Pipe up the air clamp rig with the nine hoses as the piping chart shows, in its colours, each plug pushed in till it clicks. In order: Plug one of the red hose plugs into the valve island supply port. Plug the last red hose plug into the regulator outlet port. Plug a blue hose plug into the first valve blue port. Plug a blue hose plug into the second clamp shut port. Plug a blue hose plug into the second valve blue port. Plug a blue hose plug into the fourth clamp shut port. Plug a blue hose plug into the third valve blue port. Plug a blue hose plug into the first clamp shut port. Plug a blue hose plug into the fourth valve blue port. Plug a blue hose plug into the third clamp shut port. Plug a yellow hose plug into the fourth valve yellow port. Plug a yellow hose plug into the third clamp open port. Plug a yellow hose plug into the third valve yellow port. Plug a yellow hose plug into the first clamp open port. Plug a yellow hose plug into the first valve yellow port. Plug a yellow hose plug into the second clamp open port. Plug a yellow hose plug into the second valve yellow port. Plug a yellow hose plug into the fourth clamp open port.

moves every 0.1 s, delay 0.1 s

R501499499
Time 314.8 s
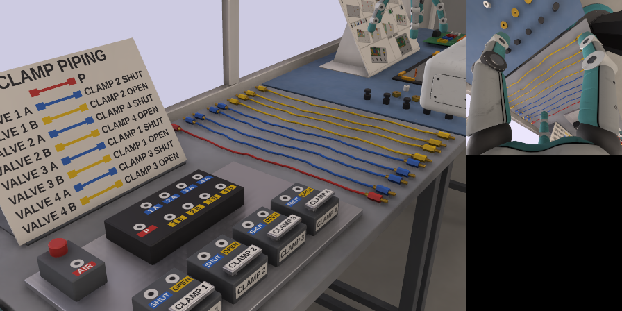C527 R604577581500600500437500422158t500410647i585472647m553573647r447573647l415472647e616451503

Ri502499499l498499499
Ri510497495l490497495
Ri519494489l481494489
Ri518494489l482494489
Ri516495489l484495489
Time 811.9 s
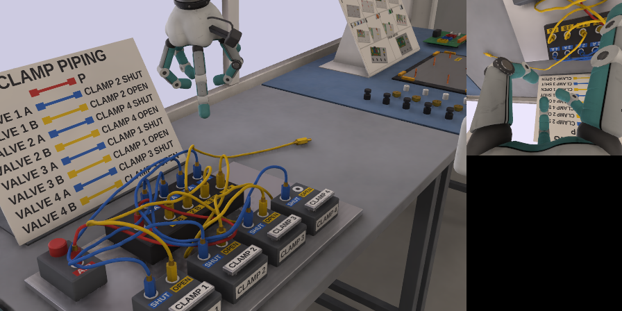C527 R487580478508598518406502534040t500472633i613463629m516523633r483522633l387464629e567469440

R520510525499531501500t500503500m499498500r502498500
R520509525499531502500t500506500m497495500r504495500
R520509525499531502500t500509500m495492500r506493500
R520509525499531502500t500505500m497495500r503496500
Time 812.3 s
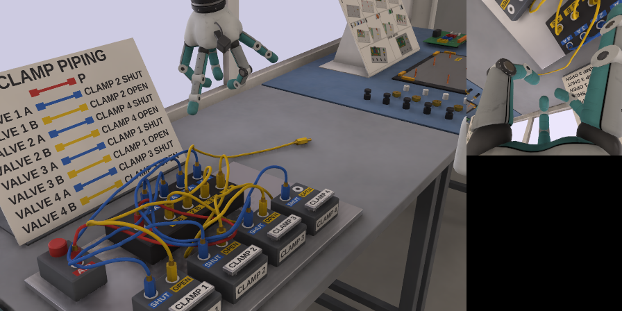C527 R495584489513599511433501574030t500477633i613463629m514519633r486519633l387464629e568470447

R520509525500531502500t500504500m496495500r503495500
R520509525500531502500t500500499m499499499r501499499
R520510524500531502500t500503498i498500501m497497498r502497498l502500502
R520510524500530502500t500501500i499500500m499499500r501499500l500499500
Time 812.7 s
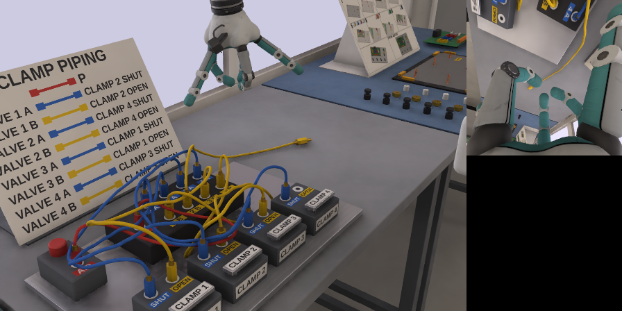C527 R503589500513599504475500597022t500481632i613463629m511515632r489515632l387464629e569472454

R521509524500530503500t500501499m499498499r501498499l501500500
R521509525501531503500t500505497i500501500m497496497r503496497l502501502
R520509525501531502500t500501500i504499496m500500501r500500501l499500499
R520509524501531502500t500501500i504499496m499499500r501499500l499500500
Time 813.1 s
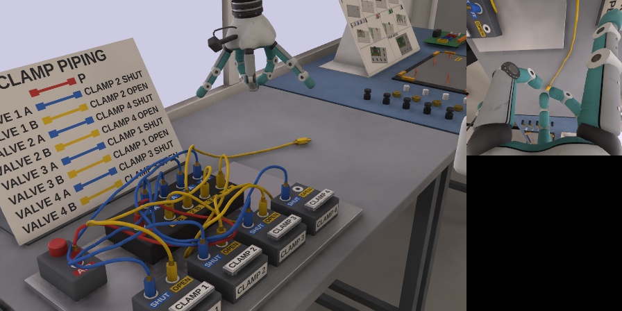C527 R511594511510599499523499597014t500484630i608465634m509512631r491512631l388464630e572474461

R520509524502531503500t500503498i502499498m498497498r502497498l504501503
R520509524502531503500t500499502i502499498m501501501r499501501l499500499
R520509524502531502500m501502501
R520509524502530501500l496499496
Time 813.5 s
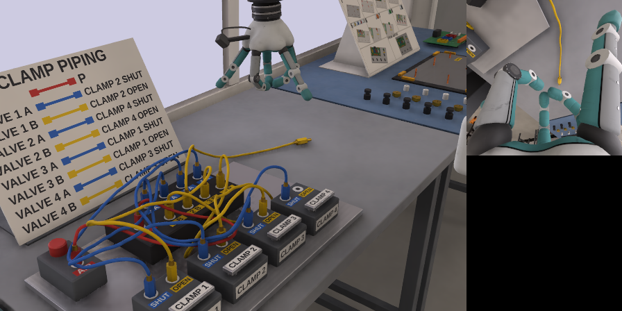C527 R519598522505600497566499575015t500484632i607465634m509512632r491512632l391465633e576475467

R519509523503530501500l496499496
R518511522503531502500
R518512521503531502500
R516514519502531501500
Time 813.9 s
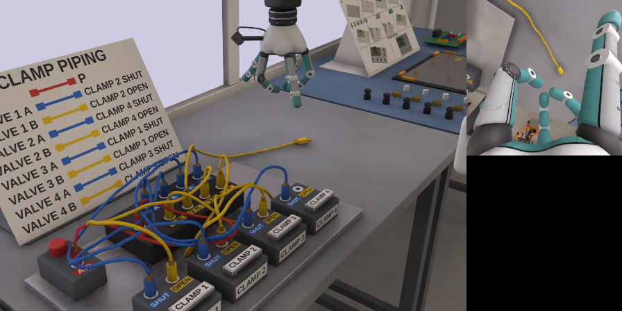C527 R527603532502600499593498536018t500483633i607465634m510514632r490514633l390465632e578477473

R514516515502531500500
R511519512502531500500
R508522509502531500500
R506526505502531500500
